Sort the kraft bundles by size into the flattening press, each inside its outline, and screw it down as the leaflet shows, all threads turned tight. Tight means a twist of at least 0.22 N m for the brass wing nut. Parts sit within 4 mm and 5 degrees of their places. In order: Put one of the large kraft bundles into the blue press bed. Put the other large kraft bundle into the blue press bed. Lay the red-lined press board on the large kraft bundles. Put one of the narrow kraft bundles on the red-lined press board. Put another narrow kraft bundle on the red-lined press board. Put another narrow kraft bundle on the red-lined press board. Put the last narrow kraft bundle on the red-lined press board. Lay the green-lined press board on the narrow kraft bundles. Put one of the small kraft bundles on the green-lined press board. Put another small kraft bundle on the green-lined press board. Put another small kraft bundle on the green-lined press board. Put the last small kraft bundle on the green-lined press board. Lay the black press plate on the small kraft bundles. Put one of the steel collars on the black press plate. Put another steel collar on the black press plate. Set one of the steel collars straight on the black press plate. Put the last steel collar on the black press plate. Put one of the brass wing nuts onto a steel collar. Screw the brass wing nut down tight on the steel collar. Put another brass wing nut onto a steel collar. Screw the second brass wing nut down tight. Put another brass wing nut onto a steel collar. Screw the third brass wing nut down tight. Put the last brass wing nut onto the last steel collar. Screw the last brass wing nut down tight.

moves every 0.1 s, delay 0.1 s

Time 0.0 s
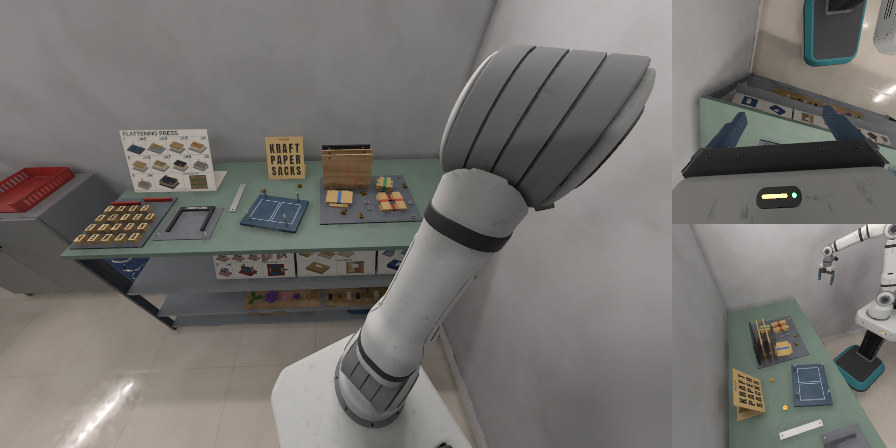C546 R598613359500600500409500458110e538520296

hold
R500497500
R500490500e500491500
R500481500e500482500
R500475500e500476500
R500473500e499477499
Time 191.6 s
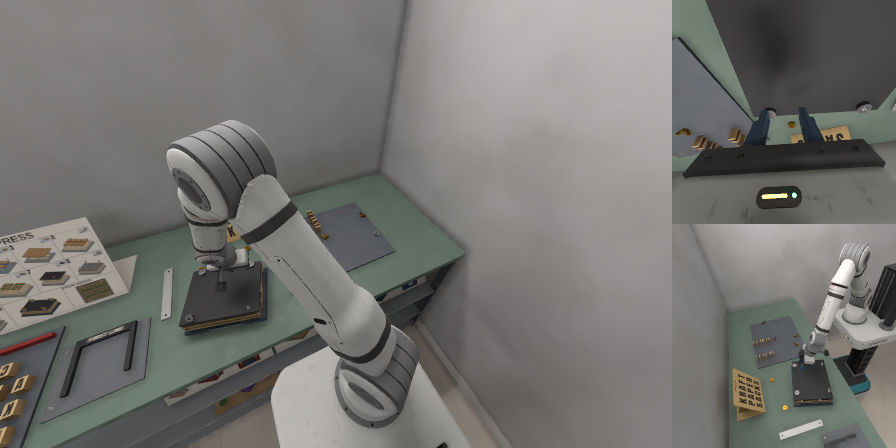C546 R416670361492592537402500478042e467540312

R473498453507501502500
R473500453507501501500
R472500453507500501500
R473499453507500502500
R474499454506500502500
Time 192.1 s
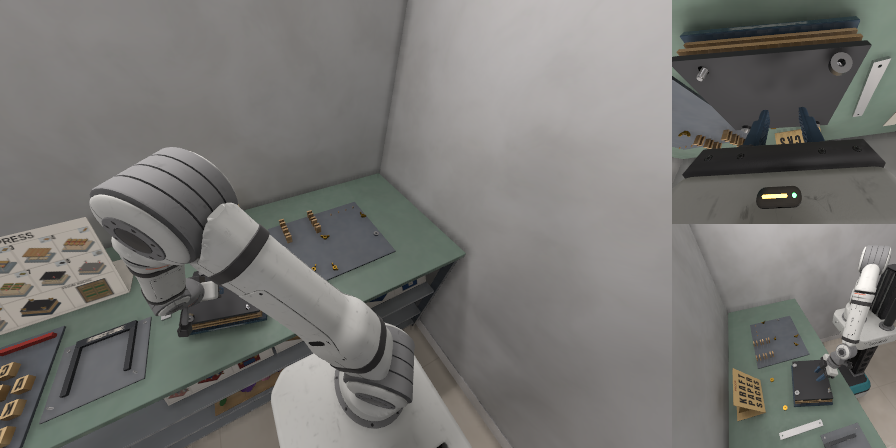C546 R402669338490587549402501479042e459541296

R475500457506500502500
R480500466505500501500
R487500477504500501500
R493499489
R498499496500500500500
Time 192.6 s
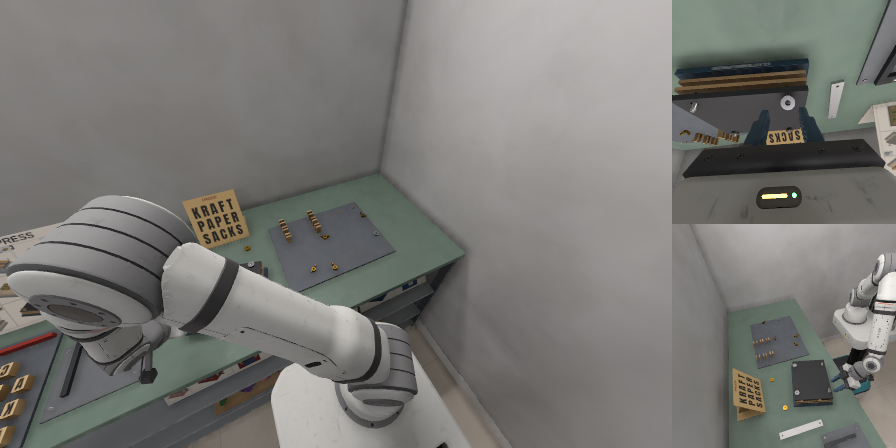C546 R391668319488581557402500480042e453545283

hold
hold
hold
R500503502503500501500
R499507504506500501500
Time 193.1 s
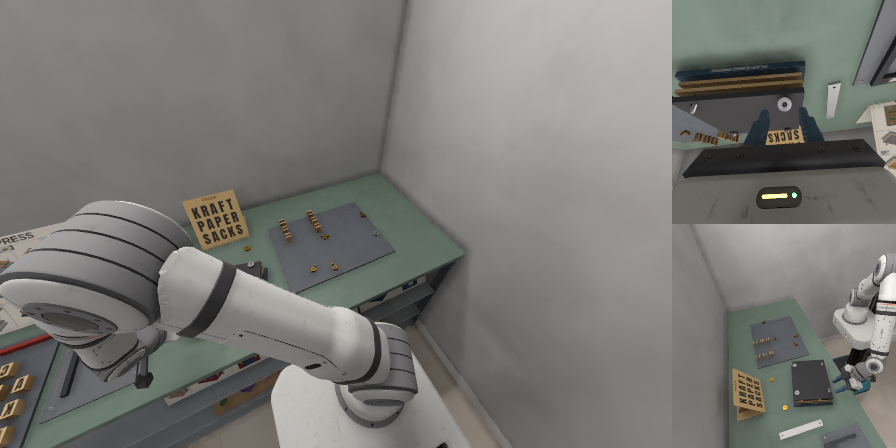C546 R391668317488581558402500480042e453546282

R499510505510500502500
R498511506512500502500
R498512508510500502500
R497512510
R498511510502500501500
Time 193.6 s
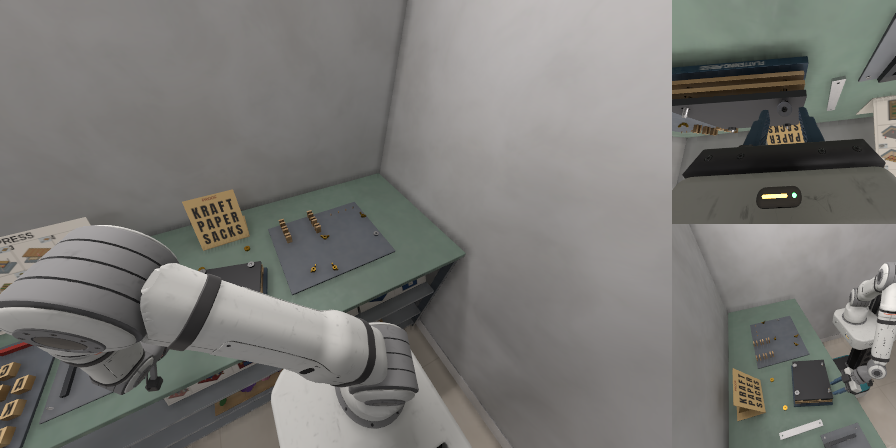C546 R390673320486571569402501480042e446552280

R499508508
R499504504
hold
hold
R500500500500500500475
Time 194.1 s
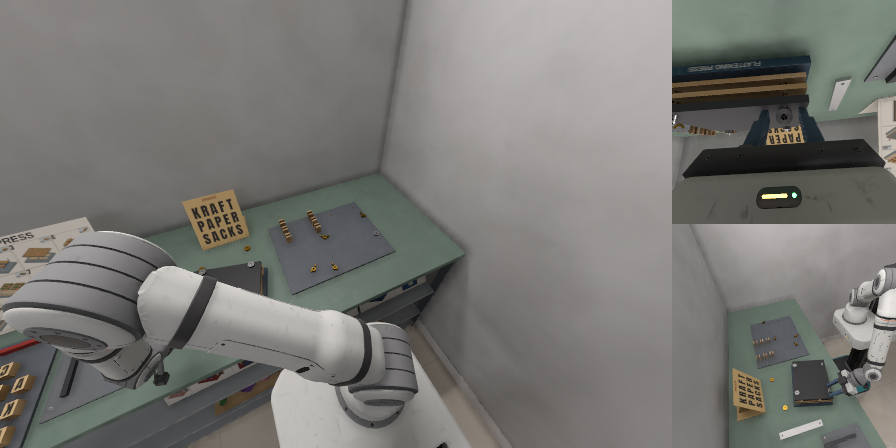C546 R389677324485569570402500480042e444555281

hold
hold
hold
hold
hold
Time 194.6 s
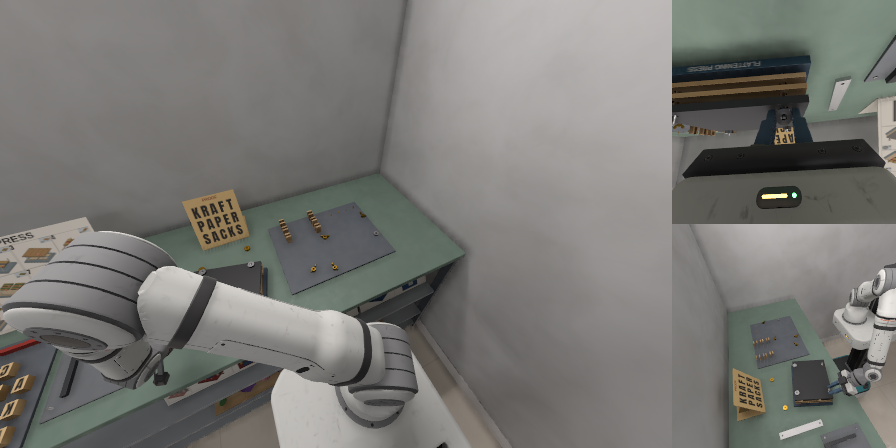C546 R389677324485569570402500480022e444555281

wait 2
R501498498
R501496496
R501492496496500499500
R501490497492500498500
R501489499486500497500
R501491500483500496500
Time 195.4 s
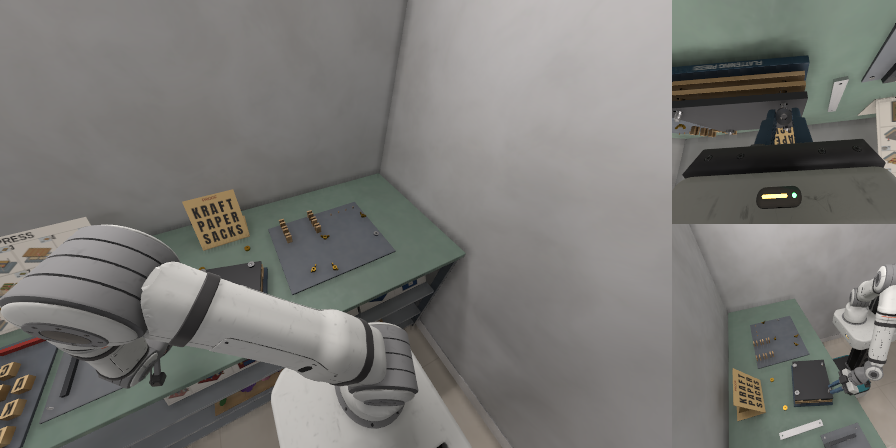C546 R390674322486573567402500480022e447552282

R499492501480501496500
R499493502480501496500
R499494502479500496500
R500494502479500496500
R500495503479500496500
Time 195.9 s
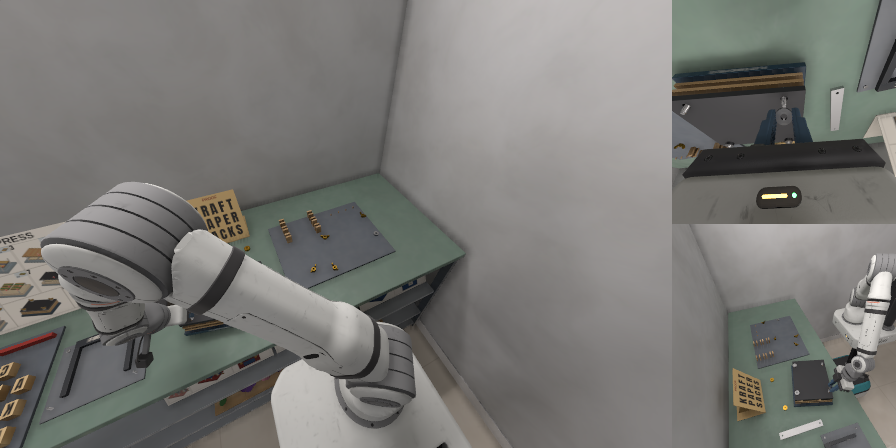C546 R389670323492591540402500480022e453545290

R499495503480500496500
R499496503480500496500
R499496503479500496500
R500496504479500496500
R499496504481499496500
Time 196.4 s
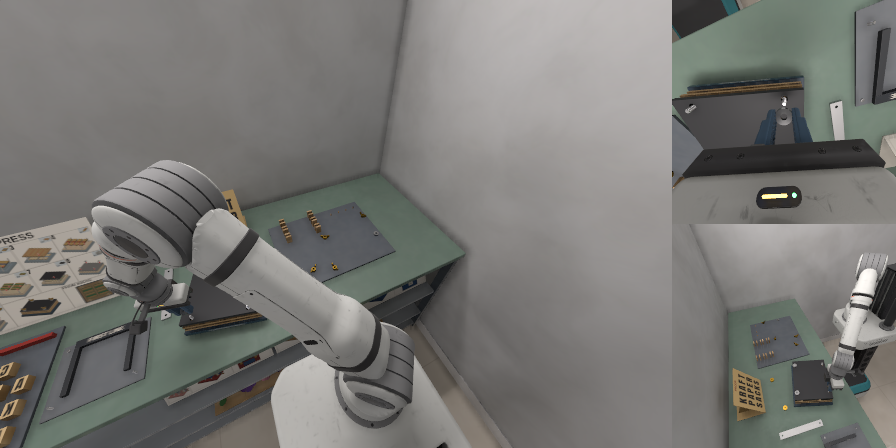C546 R389668324499600505402500480022e455546301

R499496503484499497500
R499497502487500498500
R500498501492500499500
R500499500497500499500
hold
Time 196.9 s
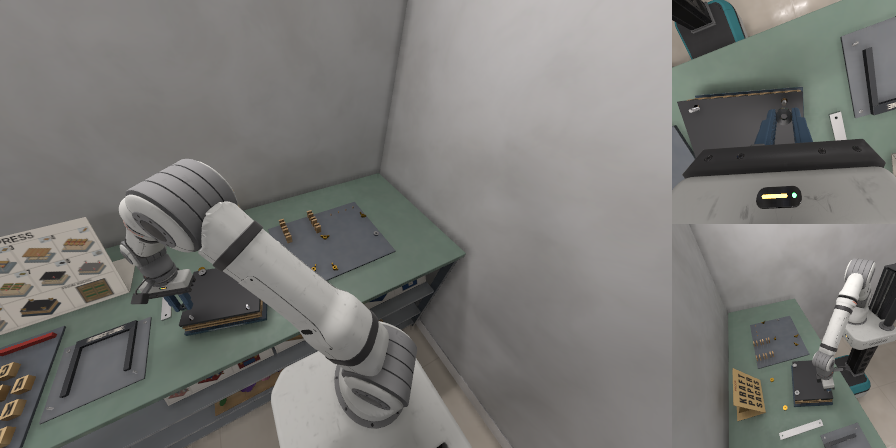C546 R389666326504598480402499480022e454551309

hold
hold
R501508496
R502516492
R502520492
